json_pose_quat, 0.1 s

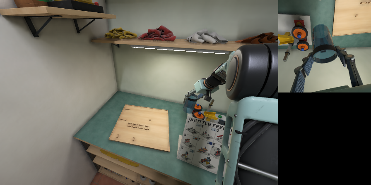R 662 5 332, 47 18 -86, -34 94 1, 71. Base. Camera 3 165 756, 78 28 -56, 33 -94 0
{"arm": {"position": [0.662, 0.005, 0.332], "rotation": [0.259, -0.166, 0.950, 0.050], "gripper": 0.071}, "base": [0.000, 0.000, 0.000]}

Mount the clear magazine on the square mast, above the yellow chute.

{"arm": {"position": [0.684, -0.038, 0.335], "rotation": [0.272, -0.108, 0.956, 0.034], "gripper": 0.061}}
